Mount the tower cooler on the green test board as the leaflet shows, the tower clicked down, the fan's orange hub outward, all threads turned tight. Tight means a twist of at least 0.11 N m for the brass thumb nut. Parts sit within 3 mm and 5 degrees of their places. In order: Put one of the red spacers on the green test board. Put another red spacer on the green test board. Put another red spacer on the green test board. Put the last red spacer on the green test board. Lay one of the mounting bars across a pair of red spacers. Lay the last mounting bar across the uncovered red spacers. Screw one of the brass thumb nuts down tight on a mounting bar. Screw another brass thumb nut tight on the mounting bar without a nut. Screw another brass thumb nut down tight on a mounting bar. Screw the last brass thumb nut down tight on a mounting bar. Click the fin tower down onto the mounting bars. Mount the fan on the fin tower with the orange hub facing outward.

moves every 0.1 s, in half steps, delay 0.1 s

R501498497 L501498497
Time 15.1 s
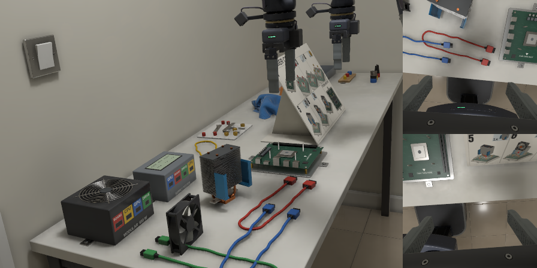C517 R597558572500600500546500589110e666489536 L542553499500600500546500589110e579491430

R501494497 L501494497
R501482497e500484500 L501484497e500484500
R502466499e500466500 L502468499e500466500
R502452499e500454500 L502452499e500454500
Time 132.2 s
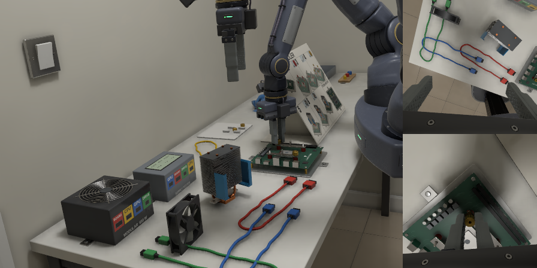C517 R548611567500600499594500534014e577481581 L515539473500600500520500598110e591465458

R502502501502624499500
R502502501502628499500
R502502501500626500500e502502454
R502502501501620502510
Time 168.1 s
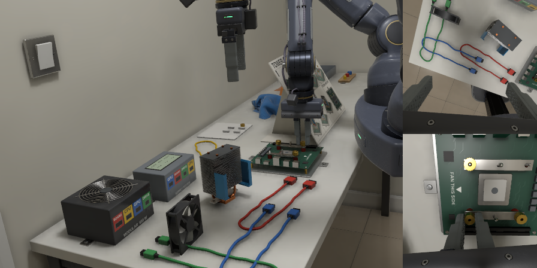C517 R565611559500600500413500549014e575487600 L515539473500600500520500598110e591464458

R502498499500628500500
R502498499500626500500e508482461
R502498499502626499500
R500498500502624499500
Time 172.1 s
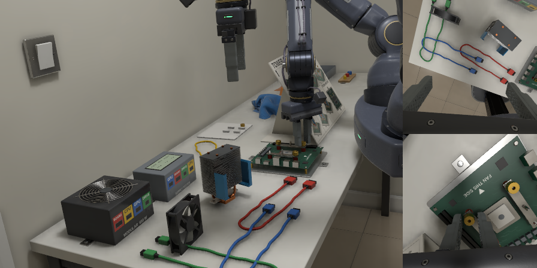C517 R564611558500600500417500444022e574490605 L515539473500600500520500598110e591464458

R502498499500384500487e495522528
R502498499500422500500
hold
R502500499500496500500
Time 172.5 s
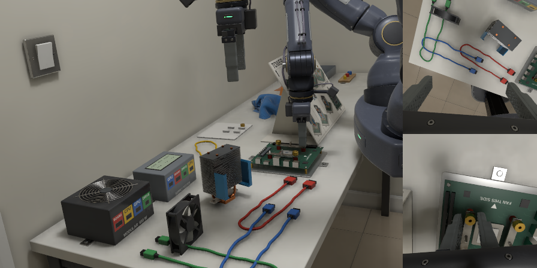C517 R564610558500600500479500402016e573494610 L515539473500600500520500598110e591464458

R502500501500508500500
R502500501500550500500
R502500501500596500495
R502500501500620500500
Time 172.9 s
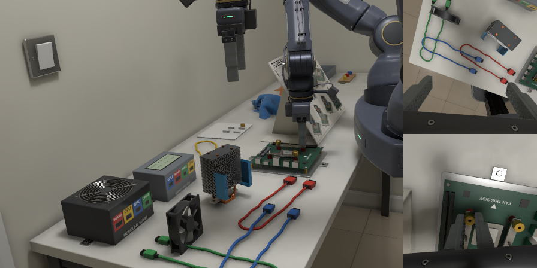C517 R564610558500600500469500405014e574493609 L515539473500600500520500598110e591464458

R502500501500624500500
R502500499500624500500
R502500499500628500500e503484474
R502500499500624500500
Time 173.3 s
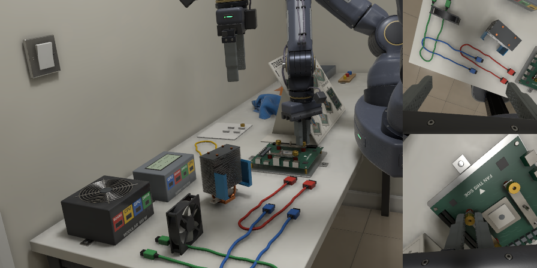C517 R564610558500600500407500464014e575489603 L515539473500600500520500598110e591464458

R502500499500624500500
R500500500500626500500
R500500500500622500500
R500500500500626500500
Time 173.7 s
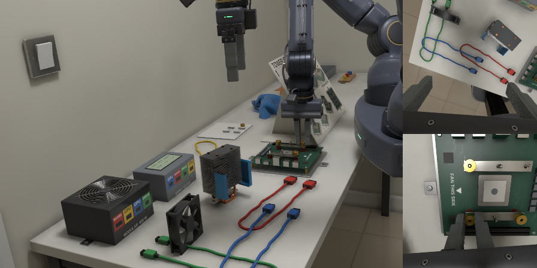C517 R565611558500600500413500550014e576485597 L515539473500600500520500598110e591464458

R500500500500624500500
R500500500500626500500e507484459
R500500500500626500500
R500500500500628500500
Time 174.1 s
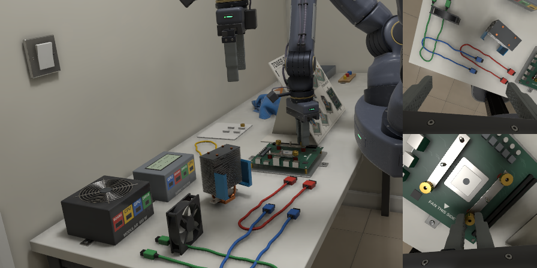C517 R565611558500600500483500599014e578481588 L515539473500600500520500598110e591464458

R501500502501626502500
R501500502502624501500
R501500502502624499500e507492459
R501500502500624500500
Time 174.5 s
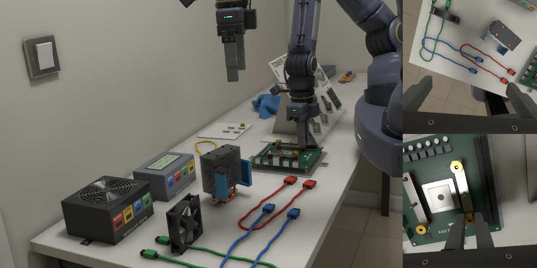C517 R565611558500600500567500574014e580478578 L515539473500600500520500598110e591464458

R501500502500624500500
R501500502500626500500
R501500502502624499500
R501500502502622499500
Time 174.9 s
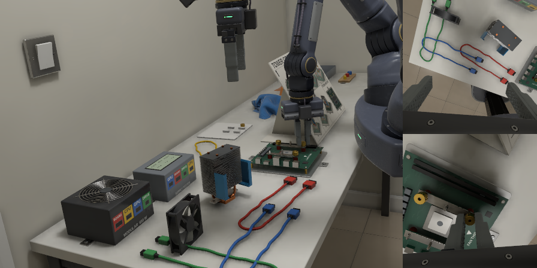C517 R564611558500600499600500493014e582477570 L515539473500600500520500598110e591464458

R501498502501614502500
R501498502501576502500
hold
R502498501500504500500
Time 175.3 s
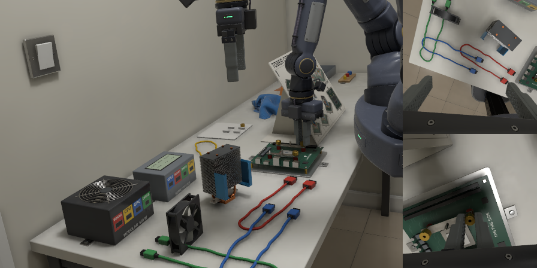C517 R564611558500600500568500427014e584476563 L515539473500600500520500598110e591464458

R502498501500500500500
R502498501500500500510
R502498501500498500509
hold
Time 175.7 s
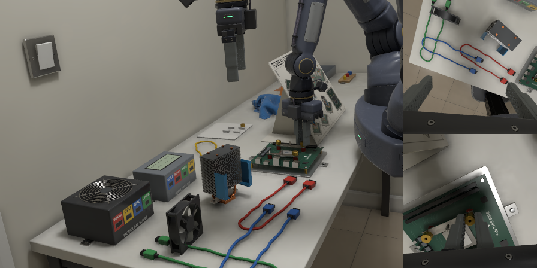C517 R564611558500600500566500425014e584476563 L515539473500600500520500598110e591464458

hold
R502500501500490500500
R502500501500450500500
R502500501500404500500
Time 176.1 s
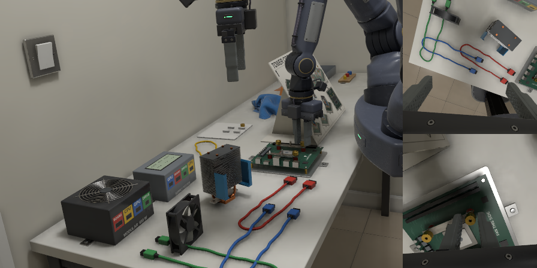C517 R564611558500600500568500426023e584476563 L515539473500600500520500598110e591464458

R502500501500380500500
R502500501500376500500e488504540
R502498499500374500500
R502498501500376500500
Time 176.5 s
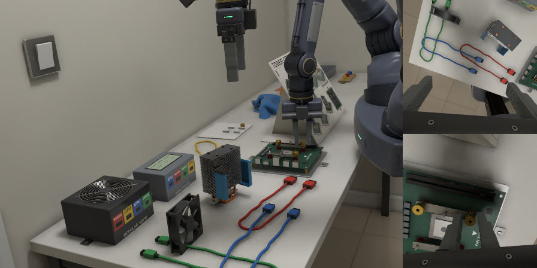C517 R564611558500600500600500494023e582477569 L515539473500600500520500598110e591464458

R502498501500378500500
R502500501500376500500e486510549
R502500501500376500500
R502500501500376500500
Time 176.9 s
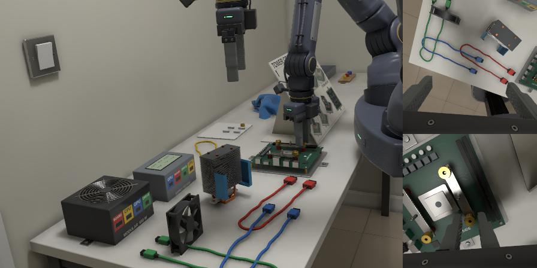C517 R564611558500600500567500574023e580478578 L515539473500600500520500598110e591464458

R502498499500376500500
R502498499500374500500
R500500500500376500500
R502500501500374500500
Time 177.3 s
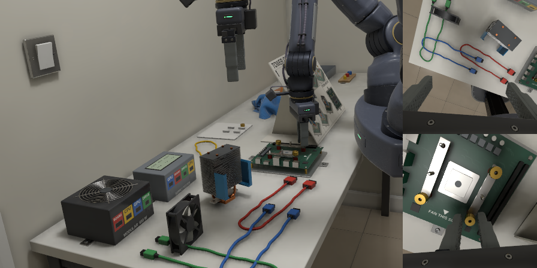C517 R564610558500600500485500599023e578480587 L515539473500600500520500598110e591464458

R502500501500378500500
R502500501500378500500e490524548
R502500499500374500500
R502498499500374500500
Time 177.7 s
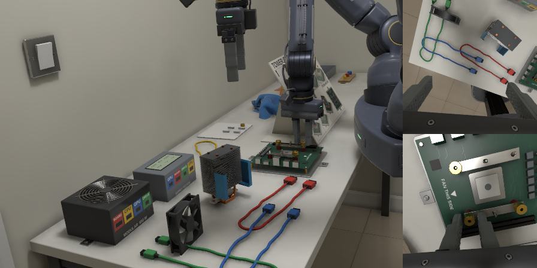C517 R564611558500600500413500550023e576485596 L515539473500600500520500598110e591464458

R502498499500376500500
R502500501500376500500
R502500501500376500500
R502500499500376500500
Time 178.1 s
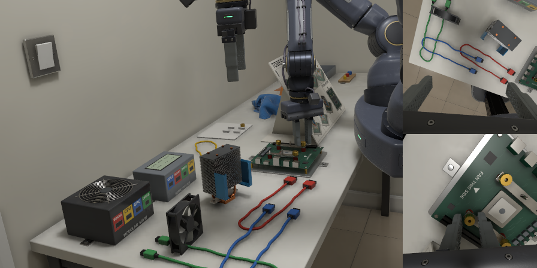C517 R564611558500600500407500463023e575489604 L515539473500600500520500598110e591464458

R502498499500378500500
R500498500500384500487
R502500501500426500500
R502500501500472500500
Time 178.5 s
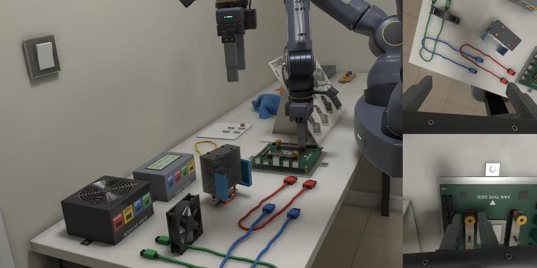C517 R564610558500600500469500405023e574493608 L515539473500600500520500598110e591464458

hold
hold
hold
R502498501500508500500e499504504
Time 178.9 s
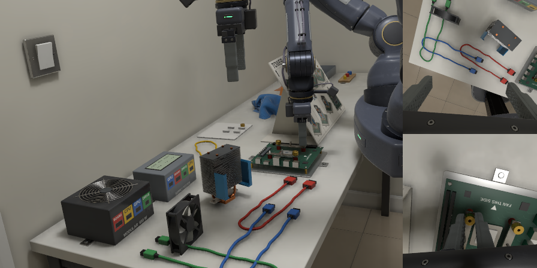C517 R564611558500600500481500402014e574493609 L515539473500600500520500598110e591464458

R502498501500550500495e499498498
R502498501500596500500
R502498501500622500500
R502498501500626500500
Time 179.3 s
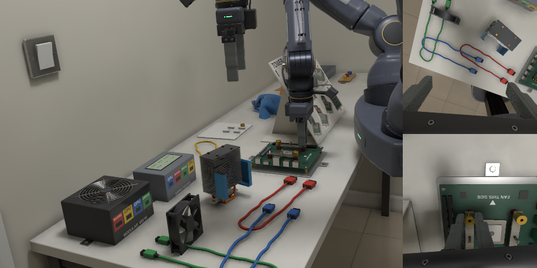C517 R564611558500600500450500413014e574492608 L515539473500600500520500598110e591464458

R502498499500624500500
R502498499500626500500
R502498499500626500500e505482472
R502498499500626500500
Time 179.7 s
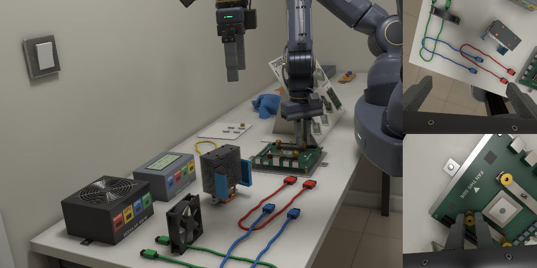C517 R564611558500600500401500485014e575488602 L515539473500600500520500598110e591464458

R500498500500624500500
R500498500500626500500
R500498500500626500500
R500498500500628500500e508482461
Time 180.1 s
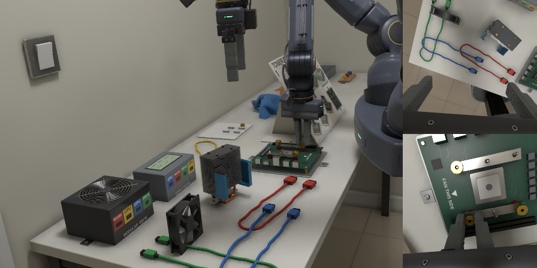C517 R565611558500600500426500567014e576484595 L515539473500600500520500598110e591464458

R500498500500626500500
R500498500500626500500
R501498502500622500500
R501498502502624499500
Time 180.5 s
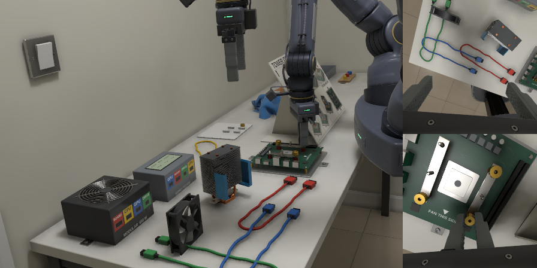C517 R565611558500600500507500600014e578480586 L515539473500600500520500598110e591464458

R501498502502624499500e511490456
R501498502501624502500
R501498502501626502500
R501498502500626500500
